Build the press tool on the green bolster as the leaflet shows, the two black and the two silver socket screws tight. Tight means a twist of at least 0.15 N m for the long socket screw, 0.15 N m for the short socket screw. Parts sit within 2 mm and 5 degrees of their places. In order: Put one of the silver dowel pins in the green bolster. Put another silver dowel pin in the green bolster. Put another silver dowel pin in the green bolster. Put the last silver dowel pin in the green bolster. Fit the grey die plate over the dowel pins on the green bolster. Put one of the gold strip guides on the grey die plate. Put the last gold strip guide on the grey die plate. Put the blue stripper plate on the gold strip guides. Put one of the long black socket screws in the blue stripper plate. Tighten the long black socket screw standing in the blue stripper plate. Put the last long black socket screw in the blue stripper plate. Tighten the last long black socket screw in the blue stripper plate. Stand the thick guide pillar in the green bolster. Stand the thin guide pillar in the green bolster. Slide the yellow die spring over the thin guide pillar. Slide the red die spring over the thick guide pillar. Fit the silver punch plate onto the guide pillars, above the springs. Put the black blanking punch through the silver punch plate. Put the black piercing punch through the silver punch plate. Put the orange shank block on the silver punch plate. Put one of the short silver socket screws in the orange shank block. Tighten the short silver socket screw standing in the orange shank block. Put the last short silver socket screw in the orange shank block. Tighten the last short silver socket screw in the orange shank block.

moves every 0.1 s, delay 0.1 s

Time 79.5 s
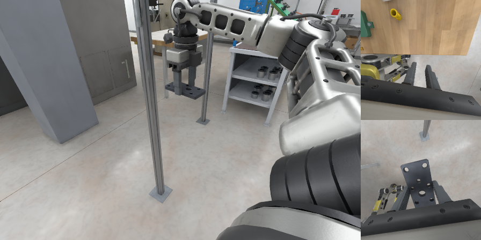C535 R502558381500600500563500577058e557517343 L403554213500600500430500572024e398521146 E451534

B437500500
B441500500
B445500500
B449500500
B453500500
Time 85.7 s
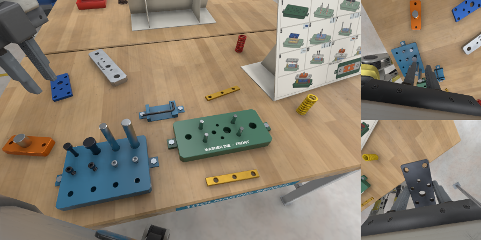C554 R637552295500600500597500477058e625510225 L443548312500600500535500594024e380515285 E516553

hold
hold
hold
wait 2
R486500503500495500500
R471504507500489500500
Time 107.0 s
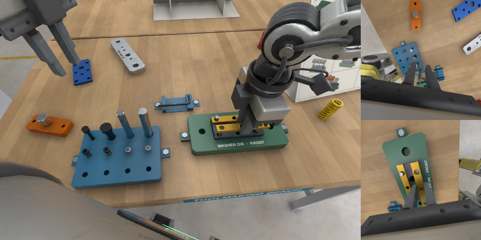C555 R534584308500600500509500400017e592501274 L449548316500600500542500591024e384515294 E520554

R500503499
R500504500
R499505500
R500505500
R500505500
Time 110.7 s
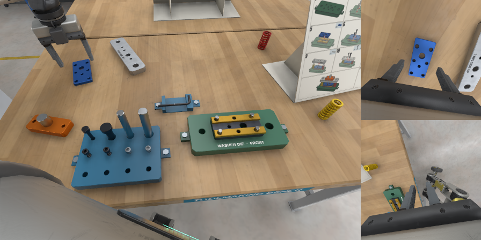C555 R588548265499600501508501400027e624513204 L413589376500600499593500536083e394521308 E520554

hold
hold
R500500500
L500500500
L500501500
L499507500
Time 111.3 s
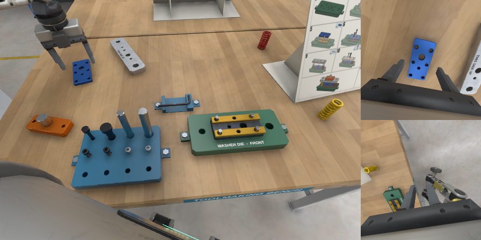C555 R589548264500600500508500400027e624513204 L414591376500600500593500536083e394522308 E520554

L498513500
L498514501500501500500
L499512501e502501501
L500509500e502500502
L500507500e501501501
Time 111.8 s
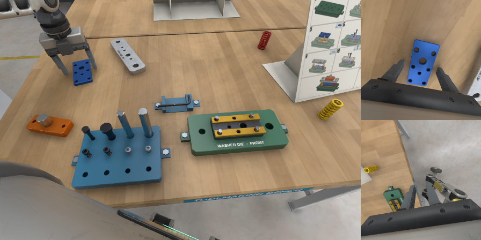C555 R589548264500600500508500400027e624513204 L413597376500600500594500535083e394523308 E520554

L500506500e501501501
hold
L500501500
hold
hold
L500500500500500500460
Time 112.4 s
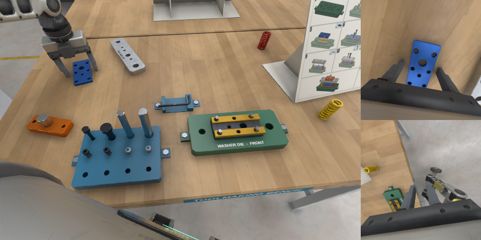C555 R589548264500600500508500400027e624513204 L413599376500600500594500535083e395524309 E520554

L500500500500500500460
L500500500500500500460
L500500500500500500490
L500500500500500500490
L500500500500500500490
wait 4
L500488500
L502476499500502500500
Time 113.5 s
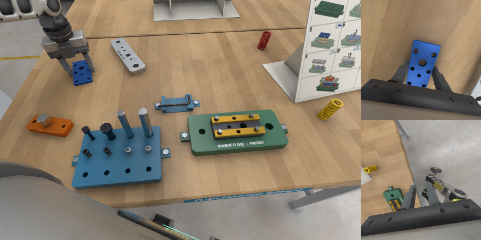C555 R589548264500600500508500400027e624513204 L413599376500600500594500535058e395524309 E520554

L514467494501507500500
L527466486501512500500
L540475480500516500500
L548487476499518500500e501493500
L551493474499520500500e504495504
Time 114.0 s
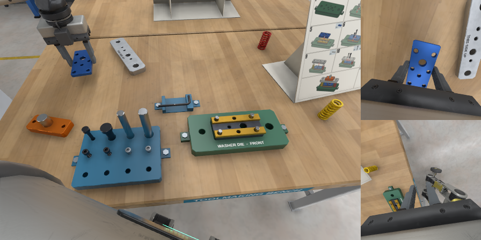C555 R589548264500600500508500400027e624513204 L423585370500600501598500519058e392520306 E520554

L552492474500521499500e506496506
L552493473500522499500e510493509
L552493473500522500500
L552492474500523500500
L552492474500523500500
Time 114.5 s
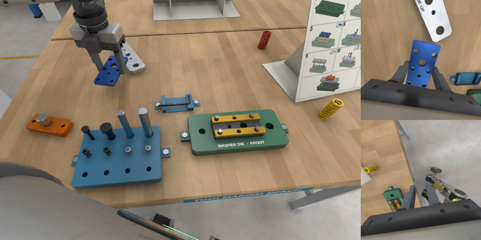C555 R589548264500600500508500400027e624513204 L451582356500600500598500480058e397517310 E520554

L551493473500524500500
L551493473499524499500e530490519
L551493473499524499500e534489519
L551492474500524500500e536490518
L551493473500523500500e539493517
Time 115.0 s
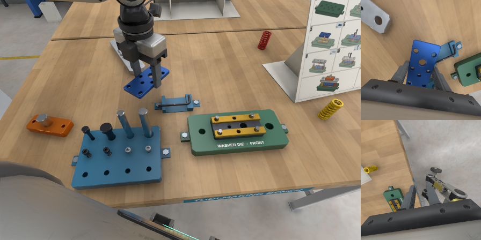C555 R589548264500600500508500400027e624513204 L479579341500600500579500439058e411513320 E520554

L551492474500523499500e543493515
L551492474500522499500e546492512
L551492473500521500500
L551493473500521500500
L551493474500520499500
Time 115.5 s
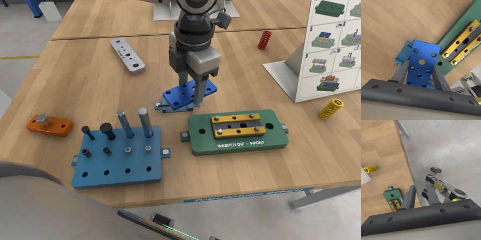C555 R589548264500600500508500400027e624513204 L507575327500600500546500411058e436509327 E520554

L550494474500519499500e551498499
L547498475500517499500e548499496
L534509482500514499500e536505496
L519519490500510500500e522511498
L507521497500505500500e510512500
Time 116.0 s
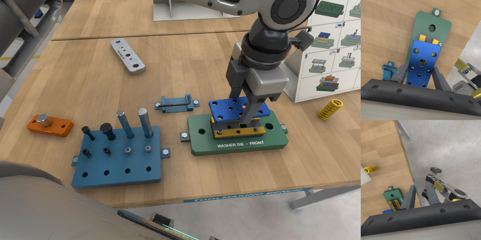C555 R589548264500600500508500400027e623513204 L532576314500600500514500401058e461510327 E520554

L502517500e503509501
L500509500e499504501
L499502500e500500500
hold
hold
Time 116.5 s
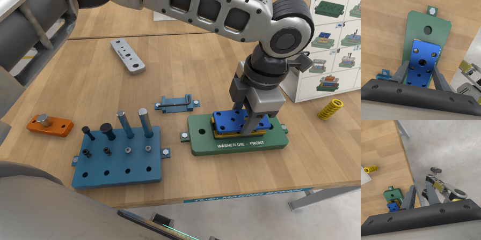C555 R589548264500600500508500400027e624513204 L534584313500600500509500400058e465514327 E520554

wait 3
L500499501
L500501501
L500502501
L500503501500501500500
L500504500
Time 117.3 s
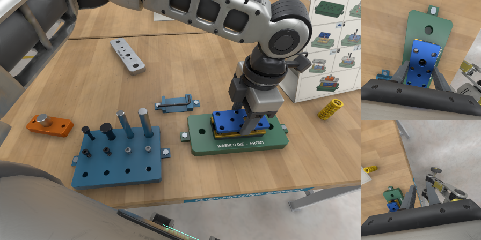C555 R589548264500600500508500400027e623513204 L534584313500600500509500400058e465514327 E520554

L500504500
L500504500
L500504500
L500503500
hold
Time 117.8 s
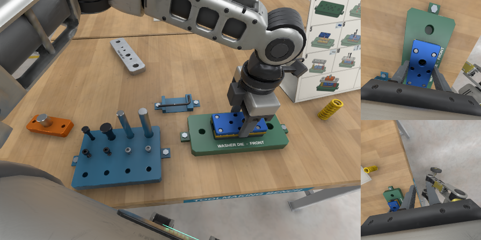C555 R589548264500600500508500400027e624513204 L534587313500600500508500400058e465516327 E520554

hold
L500500500500500500514
hold
L500499500
hold
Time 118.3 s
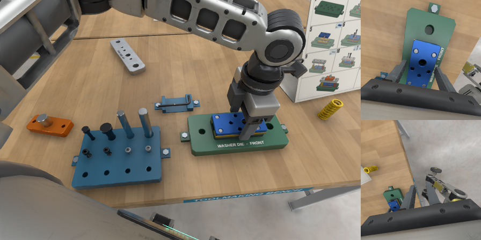C555 R589548264500600500508500400027e624513204 L534587313500600500508500400072e465516327 E520554

hold
hold
L499488500
L499473500
L500461500
L500456500e497477496
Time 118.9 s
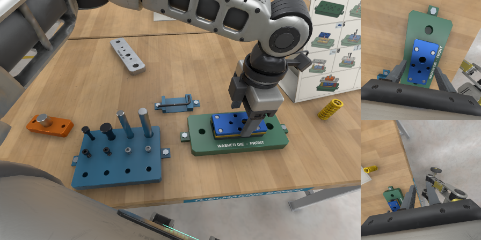C555 R589548264500600500508500400027e624513204 L534582313500600500508500400072e464513327 E520554

L500462500e497480496
L500472500e500485496
L500486500
hold
L500500499
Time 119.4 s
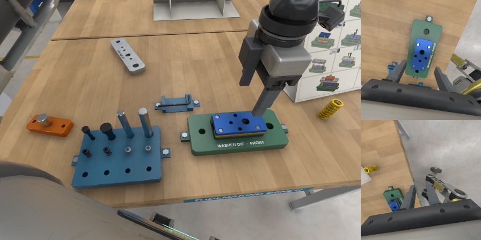C555 R589548264500600500508500400027e624513204 L534564313500600500508500400072e463504325 E520554

hold
hold
B500500503
B500500509
B500500516
B500500523
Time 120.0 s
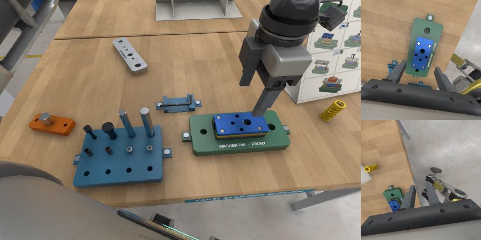C555 R589548264500600500508500400027e623513203 L534564313500600500508500400072e463504326 E520554

B500500529
R500500501 B500500535
L499500501 B500500541
B500500546
B500500552
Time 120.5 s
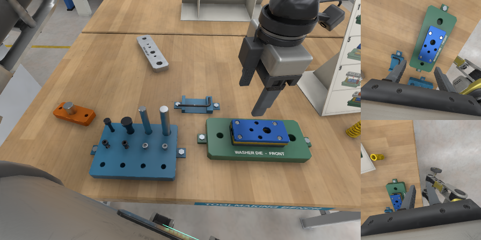C555 R589548264500600500508500400027e624513204 L533564313500600500508500400072e462504325 E520554

B500500557
L500500500500499500500 B500500562
R499500500500499500500 B500500566
B500500570
B500500573
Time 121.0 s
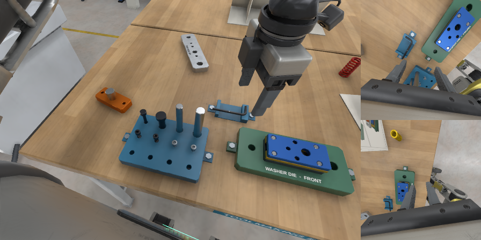C555 R589548264500600500509500400027e623513204 L533564313500600500509500400072e462504325 E520554

B500500577
B500500579
R500500501 B500500581
B500500583
L499500500 B500500584
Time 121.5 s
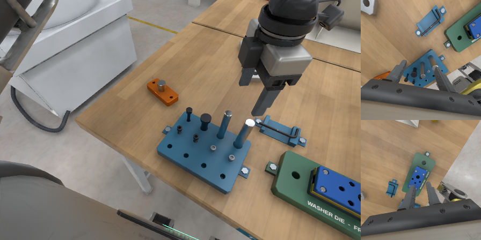C555 R589548264500600500509500400027e623513200 L533564313500600500509500400072e466504326 E520554

B500500584
B500500584
B500500584
B500500583
B500500581
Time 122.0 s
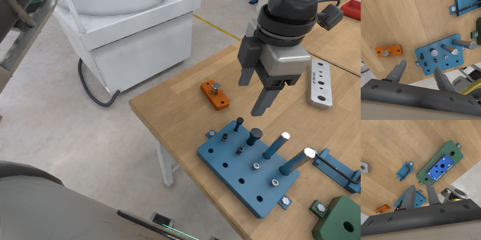C555 R589548264500600500509500400027e623513200 L533564313500600500509500400072e465504326 E520554

B500500579
B500500577
B500500574
B500500570
L501500500 B500500566
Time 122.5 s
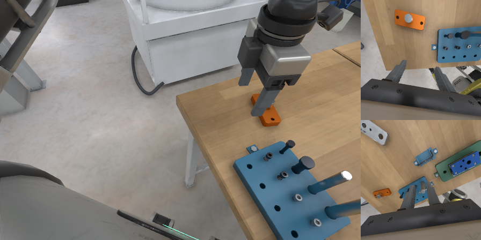C555 R589548264500600500509500400027e623513201 L533564313500600500509500400072e465504326 E520554

B500500561
R500500499 B500500557
B500500552
B500500547
B500500541
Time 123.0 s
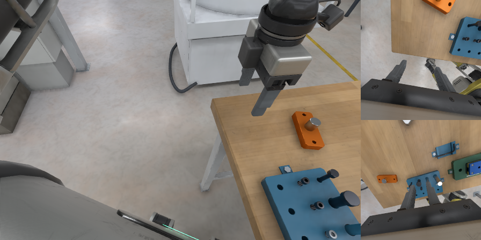C555 R589548264500600500509500400027e623513202 L534564313500600500509500400072e464504326 E520554

B500500535
B500500528
B500500522
R501500499 L501500499 B500500516
R501500499500501500500 L501500499500501500500 B500500509
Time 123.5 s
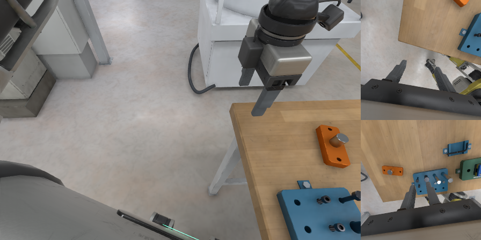C555 R589548264500600500509500400027e624513204 L534564313500600500509500400072e463504325 E520554

B499500503
B492500500
B480500500
B467500501
B456500501
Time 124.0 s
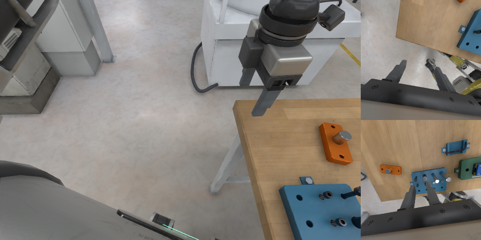C555 R589548264500600499508500400027e624513205 L534564313500600500508500400072e463505327 E520554

B448500501
B442500500
B438500500
B436500501
B437500501
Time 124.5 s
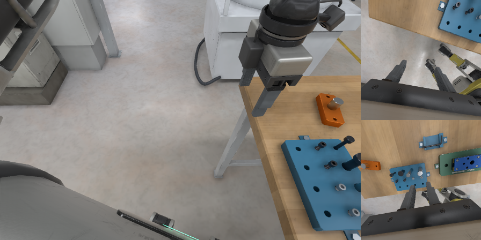C555 R589548264500600500508500400027e625513207 L534564313500600500508500400072e464505329 E520554

B441500501
B448500501
B456500500
B466500500
B478500500
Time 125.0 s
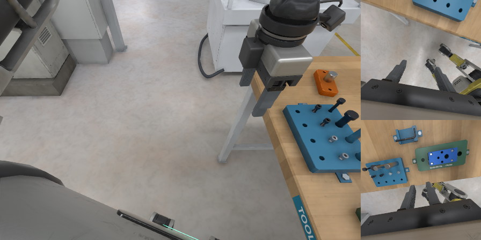C555 R589548264500600500508500400027e624513204 L534564313500600500508500400072e463505326 E520554

B490500500
B499500496
B501500489
B501500479
B500500470
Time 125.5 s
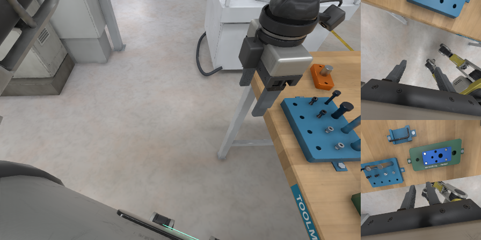C555 R589548264500600500508500400027e624513204 L534564313500600500508500400072e463505325 E520554

R500500499 B499500461
L501500500 B499500452
B499500444
R501500499 B500500438
B500500433
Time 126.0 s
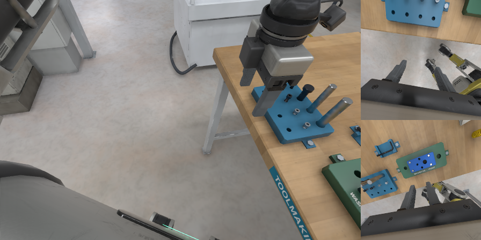C555 R589548264500600500508500400027e624513207 L534564313500600500508500400072e460505325 E520554

B500500428
B500500424
L501500499 B500500421
B500500419
B500500419
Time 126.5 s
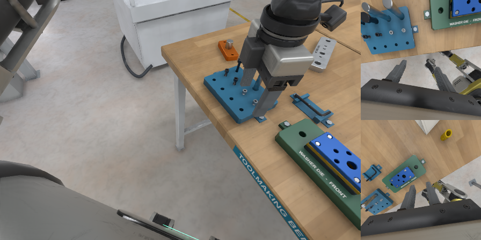C555 R590548264500600500508500400027e624514207 L534564313500600500508500400072e460505324 E520554

B500500420
B500500423
B500500426
B500500430
B500500435
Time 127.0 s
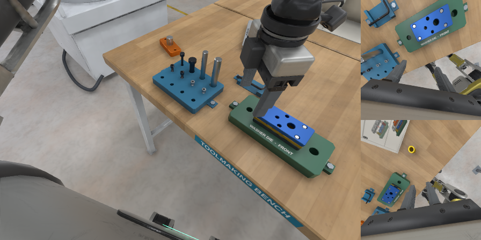C555 R589548264500600500508500400027e623514203 L534564313500600500508500400072e463505325 E520554

B500500441
L499500501 B500500449
B500500457
B500500465
R499500501 B500500474
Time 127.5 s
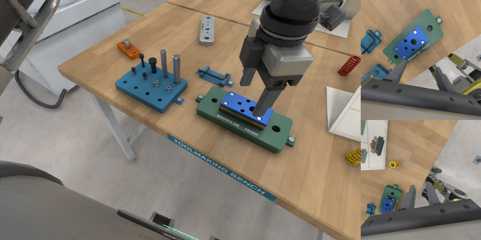C555 R589548264500600500508500400027e624514205 L534564313500600500508500400072e462505325 E520554

B500500484
L499500500 B500500493
hold
hold
hold
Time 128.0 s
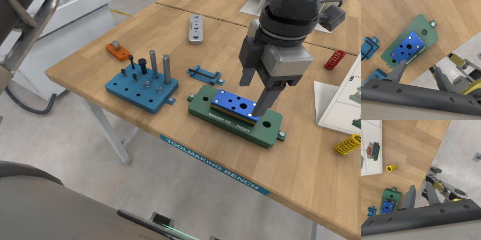C555 R589548264500600500508500400027e624513204 L534564313500600500508500400072e463505325 E520554

hold
L492500505500492500495
L484501510500483500486
L478501515500475500500
L475501516500469500493e474496502
L474501517500467500500e472495501
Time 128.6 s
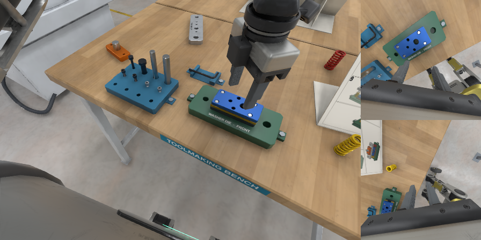C555 R589548264500600500508500400027e624513204 L528565317500600500531500405058e456505327 E520554

L475500516500467500493e475496500
L476501515499466501500e477497499
L477501515499466501493e478497498
L478501514500467500500e479498498
L478500514500467500494e479497497
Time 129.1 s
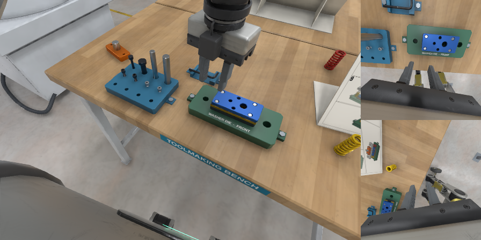C555 R589548264500600500508500400027e624513204 L514565326500600500581500442037e443502326 E520554

L479500514500467500500
L479501513500466501496
L479501513500466501500
L480501513500467500500e483497495
L480501513500467500500
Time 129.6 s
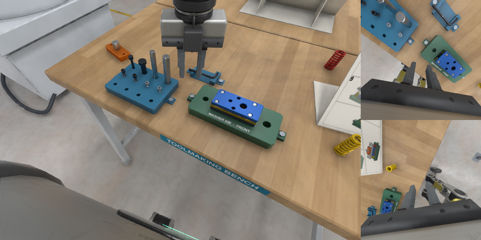C555 R589548264500600500508500400027e624513204 L503565333500600500600500502027e432502325 E520554

L480500513500467500500
L480500513500466500500
L480501513500466501500e486498495
L480501513500467501500e487496494
L480500513500467500500
